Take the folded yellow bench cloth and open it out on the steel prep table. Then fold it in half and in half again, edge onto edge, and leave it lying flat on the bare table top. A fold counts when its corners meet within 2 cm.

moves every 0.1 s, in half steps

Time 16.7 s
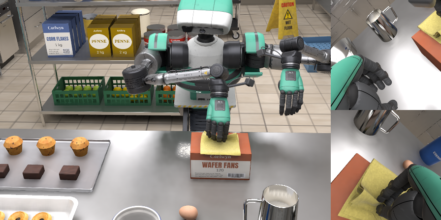C529 R543688537500600505492505400001t515536625i522551626m504552626r487548622l472553610e469657594 L598671554500600500517500599027t515474624i521433625m504432625r488431622l473429610e660660627

R500502500t500502499m500494499
R500492500498500500500t500508498i499496499m500498499
R500480500496500499500t501513496i499493498m500497498
R500464500494500499500t501517495i499491497m501497498
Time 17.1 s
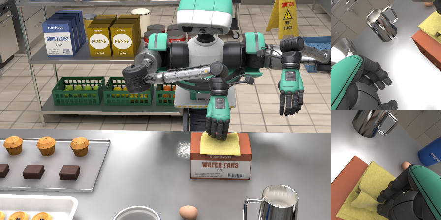C529 R543686537500600504492504400000t515537625i521551626m504551626r487547622l472550609e469657594 L597671554500600500517500599027t515474624i521433625m504432625r488431622l473429610e660660627

R500458502492500500500
R500470502
Rm500496498
Rt501516495
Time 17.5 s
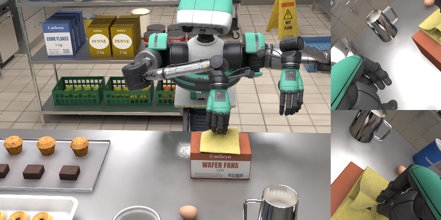C529 R543680537500600500492500400000t515537625i522551626m504551626r487547622l472549609e469654594 L597671554500600500517500599027t515474624i521433625m504432625r488431622l473429610e660660627

hold
hold
Rm500495498
R500496500
R498478499496498501500
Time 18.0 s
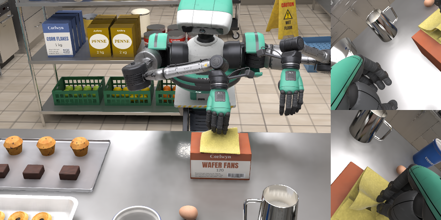C529 R543680537500600500492500400000t515538625i522551626m503549626r487547622l472549609e469654594 L597671554500600500517500599027t515474624i521433625m504432625r488431622l473429610e660660627

R496454493492496502500
R493428489490494500500i498490496e498460507
R493410487488494501500e500454508
R488402484486494501500
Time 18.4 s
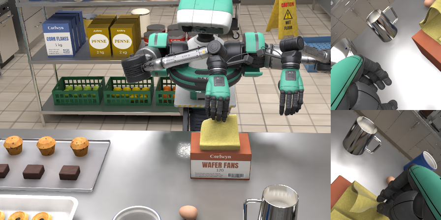C529 R541664534500600492496492400000t514538625i521552626m503549626r487547622l472549609e469647595 L597671554500600500517500599027t515474624i521433625m504432625r488431622l473429610e660659627

R485406481484492502500
R473408476484488500500
R460416473483484498500
R445426468483478498500
